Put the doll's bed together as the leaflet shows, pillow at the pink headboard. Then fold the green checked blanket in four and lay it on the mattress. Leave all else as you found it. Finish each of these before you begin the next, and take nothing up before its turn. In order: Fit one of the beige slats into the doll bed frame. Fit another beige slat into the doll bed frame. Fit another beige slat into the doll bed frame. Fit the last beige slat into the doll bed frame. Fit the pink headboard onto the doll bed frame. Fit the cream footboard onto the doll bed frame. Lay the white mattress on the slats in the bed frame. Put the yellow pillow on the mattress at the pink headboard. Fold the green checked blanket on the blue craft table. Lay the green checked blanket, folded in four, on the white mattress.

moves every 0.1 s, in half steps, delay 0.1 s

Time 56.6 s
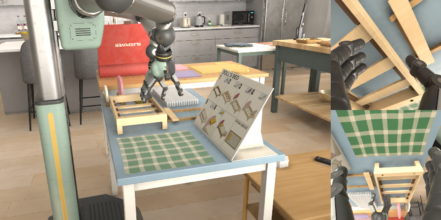C518 R491573542493597525403500475126t500425645i523574647m500574647r477574647e463484461 L482602642501600498592498460065t500542645i523459647m500459646r477460646e464498708

L539498494502464499500
L540500491501464502500
L540500491501464502500
L538498492500464500500
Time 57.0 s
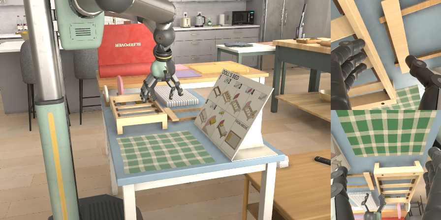C518 R491573542493597525403500475126t500425645i523574647m500574647r477574647e463484461 L492602640500600499600500491065t500542645i523459647m500459646r477460646e468500702

L539498494500464500500e516498476
L534498494500468500500e516498476
L528498494502474499500
L518500496500482500500
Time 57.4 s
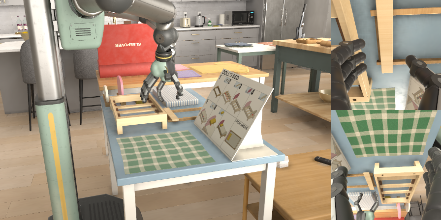C518 R491573542493597525403500475126t500425645i523574647m500574647r477574647e463485461 L500602638500600500599500514065t500542645i523459647m500459646r477460646e470500698

L509498500500490500500
hold
L498498501
hold
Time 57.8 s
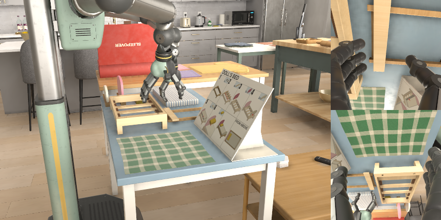C518 R491573542493597525403500475126t500425645i523574647m500574647r477574647e463485461 L503602638500600500597500523065t500542645i523459647m500459646r477460646e471500697

L498502501
L496524502
L497548503
L497558503
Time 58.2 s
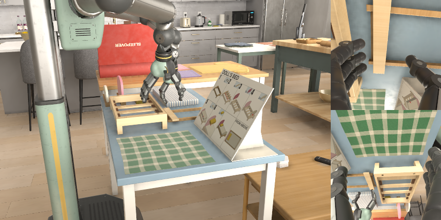C518 R491573542493597525403500475126t500425645i523574647m500574647r477574647e463485461 L503606638499600500597501523066t500542645i523459647m500459646r477459646e471502696

L497556503
L496548502
L498536501
L496532502
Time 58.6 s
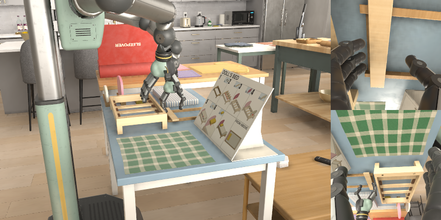C518 R491573542493597525403500475126t500425645i523574647m500574647r477574647e463485461 L503618638499600500597501523066t500542645i523459647m500459646r477459646e470509694

L496528502
L496518502
hold
hold
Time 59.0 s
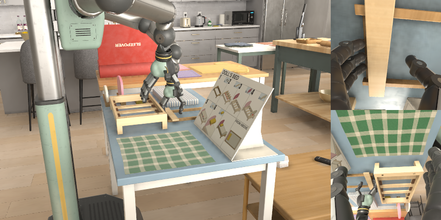C518 R491573542493597525403500475126t500425645i523574647m500574647r477574647e463485461 L503623638500600500597500523066t500542645i523459647m500459646r477459646e470512692

L498498501
Lt500498500i500502500m500502500r500502500
Lt500494500i500505500m500505500r500505500
Lt500491500i500509500m500509500r500509500
Lt500489500i500511500m500511500r500511500
Lt500488500i500511500m500512500r500512500
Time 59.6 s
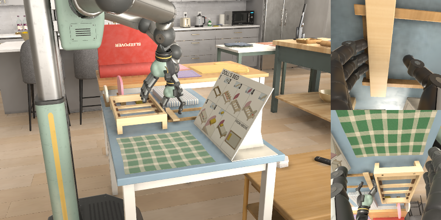C518 R491573542493597525403500475126t500425645i523574647m500574647r477574647e463485461 L503623638500600500597500523054t500537645i523465647m500465646r477465646e470512692

Lt500488500i500511500m500512500r500512500
Lt500497500i500502500m500501500r500501500
Lt500489497i500507498m500506499r500505499
Lt500501500i500503500m500502500r500502500
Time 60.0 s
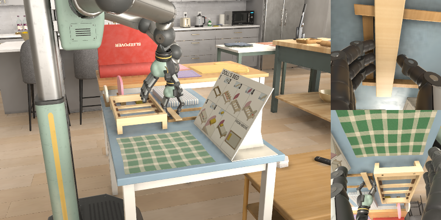C518 R491573542493597525403500475126t500425645i523574647m500574647r477574647e463485461 L503623638500600500597500523035t500527645i523474647m500474647r477475647e470512692

Lt500497500i500503500m500502500r500502500
Lt500487496i500507498m500506498r500506498
Lt500476491i500512497m500511497r500511497
Lt500474489i500514496m500513496r500513496
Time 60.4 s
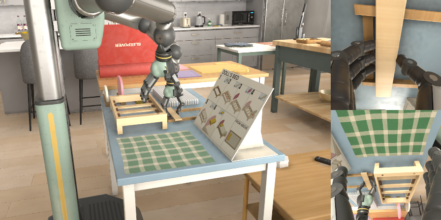C518 R491573542493597525403500475126t500425645i523574647m500574647r477574647e463485461 L503623638500600500597500523031t500525644i523476647m500476646r477477646e470512692

Lt500474489i500515495m500514496r500514496
Lr500515496
hold
hold
L498470501
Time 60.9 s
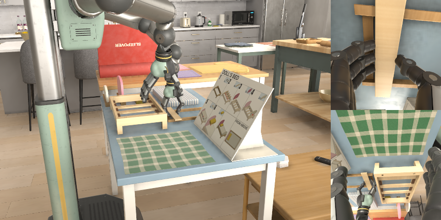C518 R491573542493597525403500475126t500425645i523574647m500574647r477574647e463485461 L503623638500600500597500523029t500523644i523477646m500477646r477477646e470512692

L496442502
L484428509501488497500
L468430516501478497500
L456436524504470498500
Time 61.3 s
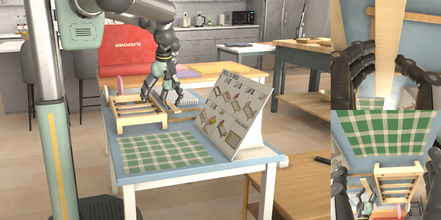C518 R491573542493597525403500475126t500425645i523574647m500574647r477574647e463485461 L499609640501600500595499531029t500523644i523477646m500477646r477477646e468506699

L450452526504464498500e489464531
L450470526504462498500t500476490r500514496e494460522
L452484525504462500500e497464514
L454492524504462500500e496478511
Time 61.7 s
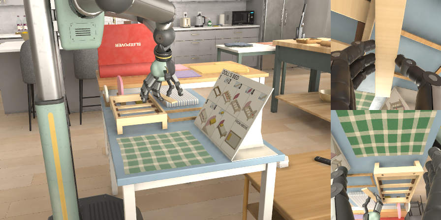C518 R491573542493597525403500475126t500425645i523574647m500574647r477574647e463484461 L489602645502600504583496556029t500523644i523477646m500477646r477477646e466498705

L452496525504462500500e491490515
L448498527505464502500e491492515
L450496526504464500500e494482511
L453496527504462500500e492484512
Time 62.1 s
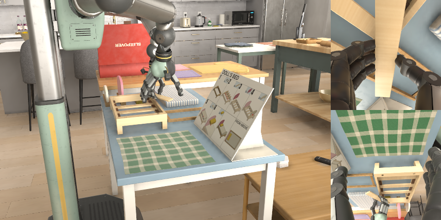C518 R491573542493597525403500475126t500425645i523574647m500574647r477574647e463485461 L480601650500600508567494574029t500523644i523477646m500477646r477477646e465496707

L450496526504462500500e487496516
L450496526504462500500e487494516
L451496528504464500500e493480509
L450496526504464500500e493482509
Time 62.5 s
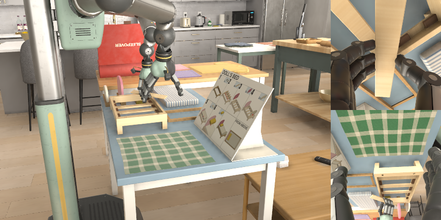C518 R491573542493597525403500475126t500425645i523574647m500574647r477574647e463484461 L468600657497599512539490592029t500523644i523477646m500477646r477477646e462492711

L450498526504462500500
L451496528506462499500
L451496528506462499500
L450498526504462500500
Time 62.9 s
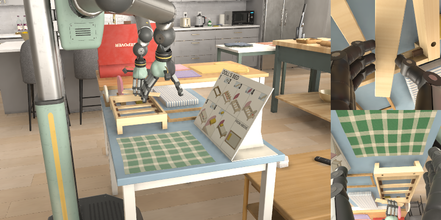C518 R491573542493597525403500475126t500425645i523574647m500574647r477574647e463484461 L459600662494599514515487598029t500523644i523477646m500477646r477477646e459492714

L450498526504462500500
L452498525504464500500
L458500523504466500500
L469510518504476500500
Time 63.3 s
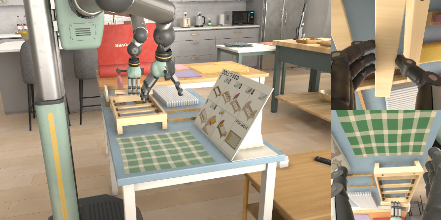C518 R491573542493597525403500475126t500425645i523574647m500574647r477574647e463484461 L448600668490598516484483597029t500523644i523477646m500477646r477477646e452494720

L481518511503488501500
L489512505
hold
L498500501499500498500
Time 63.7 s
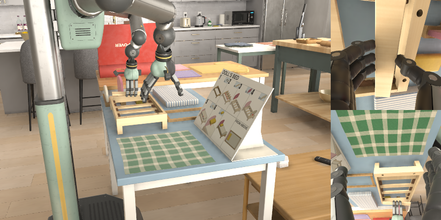C518 R491573542493597525403500475126t500425645i523574647m500574647r477574647e463484461 L445602670488598516479482596029t500523644i523477646m500477646r477477646e451496721

hold
hold
L497504499499500498500
L496512500500502496500
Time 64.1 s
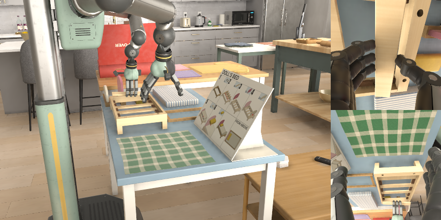C518 R491573542493597525403500475126t500425645i523574647m500574647r477574647e463484461 L445602669489598516478482596029t500523644i523477646m500477646r477477646e451496722

L496518500
L497520499
L503514501
L506508504
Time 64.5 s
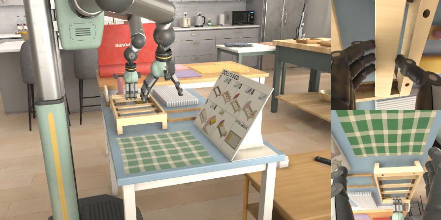C518 R491573542493597525403500475126t500425645i523574647m500574647r477574647e463484461 L445606669491598516479482596029t500523644i523477646m500477646r477477646e451499721

L503512503499500498500e501502497
L499518503500500496500
L496522502502500490500
L493522499502500488500
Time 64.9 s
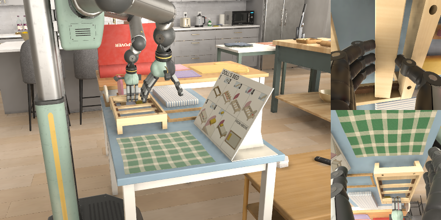C518 R491573542493597525403500475126t500425645i523574647m500574647r477574647e463485461 L446610670495598517478482596029t500523644i523477646m500477646r477477646e451501720

L495514498501500493500
L498506496499500498500
L499502498490500498500
L496502502483500496500e434498548
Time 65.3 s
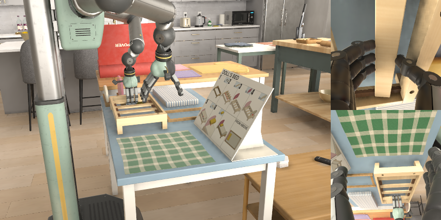C518 R491573542493597525403500475126t500425645i523574647m500574647r477574647e463485461 L446613669498599514477486596029t500524644i523477646m500477646r477477646e448503722

L495504504483500496500e425506548
L497504503487500495500
L499502503492500497500t500476491i500514496r500515495
hold
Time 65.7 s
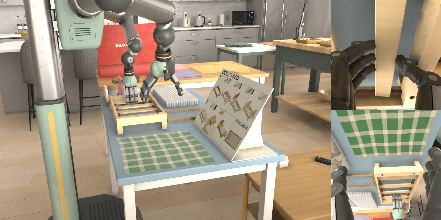C518 R490573542493597525403500475126t500425645i523574647m500574647r477574647e463484461 L446613669500600505477496597029t500524644i523477646m500477646r477477646e436503730

hold
hold
Lt500482493i500510497m500510497r500511496
Lt500494498i500504499m500503499r500504499
Lt500501500i500499500m500499500r500499500
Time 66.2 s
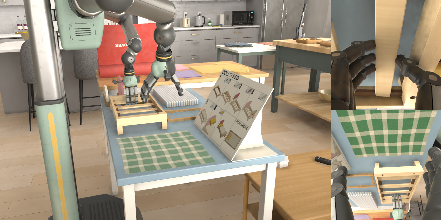C518 R491573542493597525403500475126t500425645i523574647m500574647r477574647e463484461 L446614669500600504477496597030t500524644i523476646m500477646r477477646e436503730

hold
Lt500501500i500499500m500499500r500499500
hold
Lt500503500i500497500m500497500r500497500
Lt500504500i500497500
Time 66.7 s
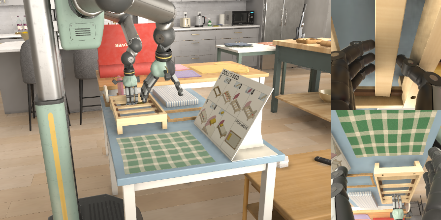C518 R491573542493597525403500475126t500425645i523574647m500574647r477574647e463484461 L446614669500600505477496597033t500525644i523475647m500475646r477475647e436503730

Lt500505500
hold
Lt500505500
L496500502t500505500
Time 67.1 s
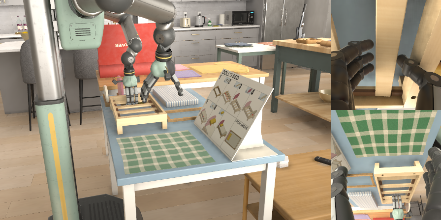C518 R491573542493597525403500475126t500425645i523574647m500574647r477574647e463484461 L446614669500600505477496597037t500527644i523472647m500472646r477472647e436503730

L498498501t500505500
L498496501t500505500
L496490502
L496474502
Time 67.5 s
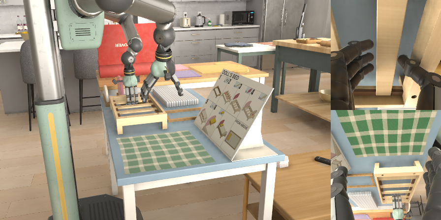C518 R491573542493597525403500475126t500425645i523574647m500574647r477574647e463484461 L446613669500600505477495597040t500529644i523472647m500472646r477472647e437503729

L498460501
L500454500t500499501r500499500
L498456501
L497472499m500499500
